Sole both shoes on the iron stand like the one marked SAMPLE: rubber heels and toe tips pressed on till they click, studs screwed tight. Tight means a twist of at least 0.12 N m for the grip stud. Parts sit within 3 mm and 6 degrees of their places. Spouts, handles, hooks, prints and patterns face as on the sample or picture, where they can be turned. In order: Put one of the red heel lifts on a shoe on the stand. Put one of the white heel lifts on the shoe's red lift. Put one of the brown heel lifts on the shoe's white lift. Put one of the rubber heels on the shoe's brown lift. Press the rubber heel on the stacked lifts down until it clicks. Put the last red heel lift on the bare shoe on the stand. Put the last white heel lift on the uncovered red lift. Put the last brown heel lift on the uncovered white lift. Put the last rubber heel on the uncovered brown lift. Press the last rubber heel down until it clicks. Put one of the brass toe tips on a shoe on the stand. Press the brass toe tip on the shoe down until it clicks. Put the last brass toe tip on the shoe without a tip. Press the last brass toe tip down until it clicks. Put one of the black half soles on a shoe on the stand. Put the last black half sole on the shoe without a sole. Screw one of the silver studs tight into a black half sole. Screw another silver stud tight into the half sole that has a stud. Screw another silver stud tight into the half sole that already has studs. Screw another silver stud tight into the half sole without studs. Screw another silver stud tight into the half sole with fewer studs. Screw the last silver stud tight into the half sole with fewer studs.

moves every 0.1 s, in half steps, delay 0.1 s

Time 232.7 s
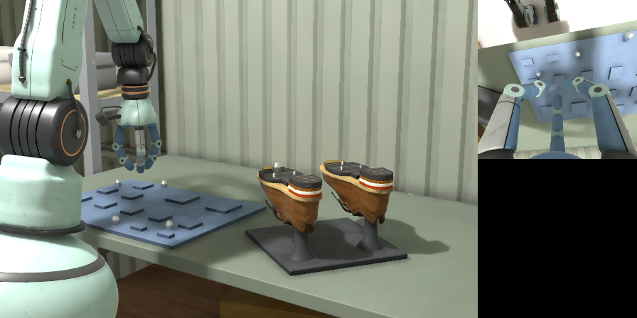C513 R442594627500600500473500596024t500480646i517510646m483510646e429467569

R451542512501480502500
R459546510501480502500
R467552510501482502500
R473554509500486500500
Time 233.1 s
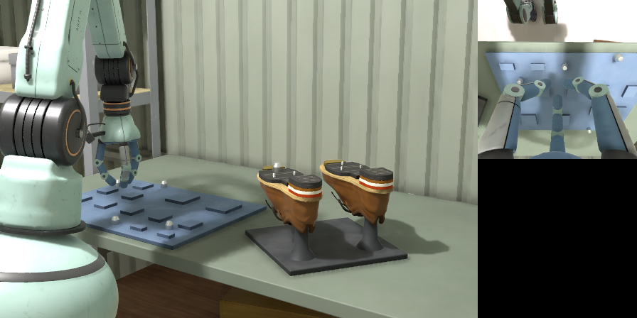C513 R432603629500600500459500591024t500480646i517510646m483510646e428470578

R481556504500490500500
R489552502
R496536500501498502500
R498520501
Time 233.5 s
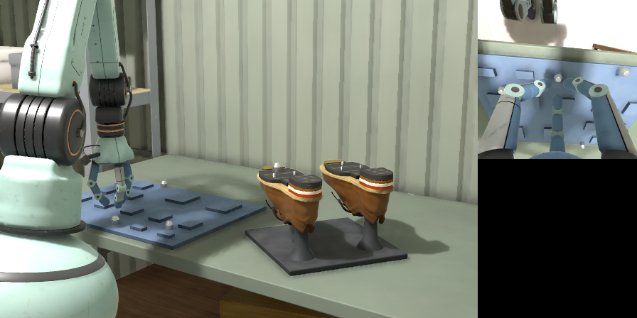C513 R428615630500600500453500588024t500480646i517510646m483510646e429475590

hold
R500502500
hold
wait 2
R500508500500492500500
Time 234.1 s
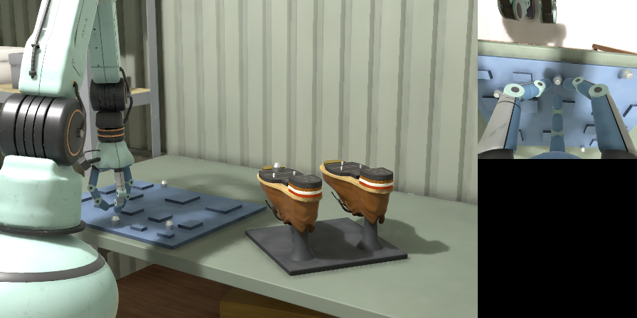C513 R428617630499600500453499588024t500480646i517510646m483510646e429476592

R500518500500482500500
R500528500500480500500
R498534501499484498500
R500528500
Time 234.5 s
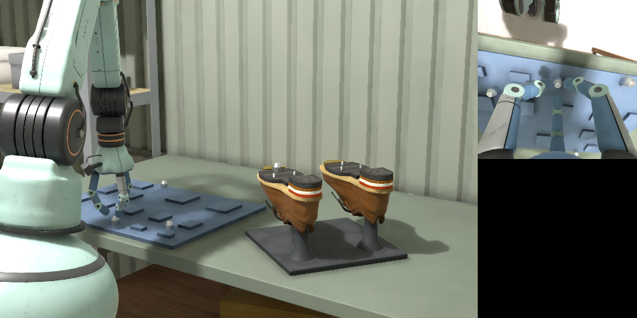C513 R428620631499600500444499583024t500480646i517510646m483510646e430478595

R500516500500498500500
R499508498
hold
R500500500
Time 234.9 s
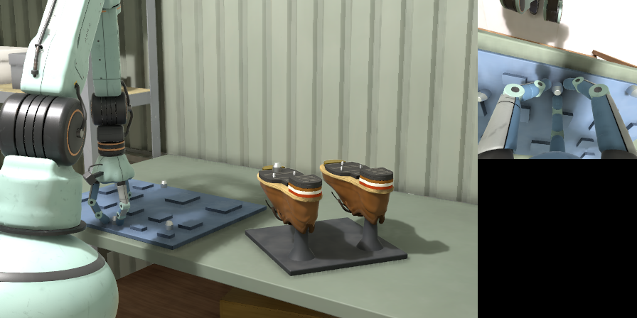C513 R428625630500600500441500581024t500480646i517510646m483510646e430481599

hold
Rt500505500i496498500m503498500
hold
Rm503498500
Rt500505500i496498500m504498500
